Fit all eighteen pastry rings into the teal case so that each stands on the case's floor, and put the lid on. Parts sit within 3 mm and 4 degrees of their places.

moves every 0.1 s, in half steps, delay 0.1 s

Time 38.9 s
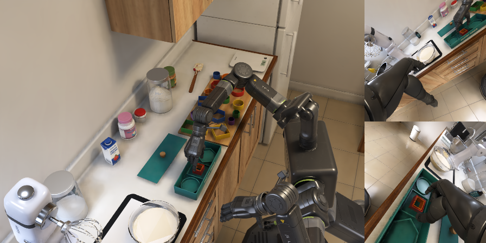C544 R498813517500600500458500409042t515507624i515586625m506543574r490540566l479539559e554760602 L533763410500600500591500458096t515512623i521394624m504394625r487393622l472396602e579778364

R540456577500524500500
R552478603500532500500
R559490618500536500500e604512582
R563496623502538499500e609526578
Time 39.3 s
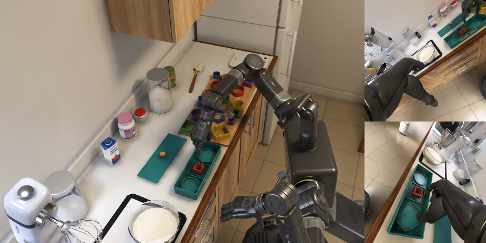C544 R508807536499600500440499420042t515507624i515586625m506543574r490540566l479539559e572758616 L533763410500600500591500457096t515512623i521394624m504394625r487393622l472396602e579778364

R562498621502538499500e609544572
R560498622502538499500
R560500622502538499500
R560500622502538499500
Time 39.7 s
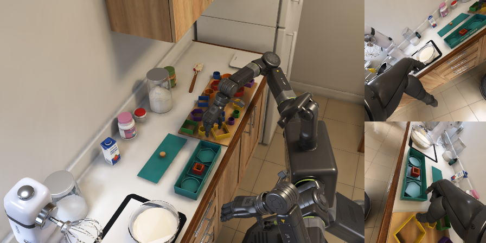C544 R520807561499600500420499439042t515507624i515586625m506543574r490540566l479539559e595770630 L533763410500600500591500458096t515512623i521394624m504394625r487393622l472396602e579778364

R560498622502538499500
R560500622502538499500
R560498625502538499500
R559498624502538499500
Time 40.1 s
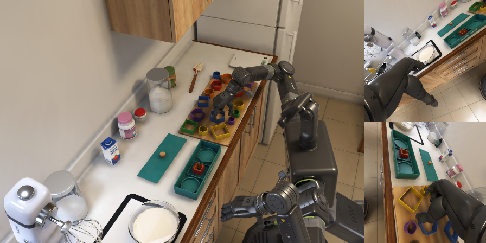C544 R534807589499600499406499466042t515507624i515586625m506543574r490540566l479539559e614792635 L534763410500600500591500457096t515512623i521394624m504394625r487393622l472396602e579778364

R559498624503538497500e552592490
R557500622502538496500e549578487
R559500624502538496500
R560500625503540497500
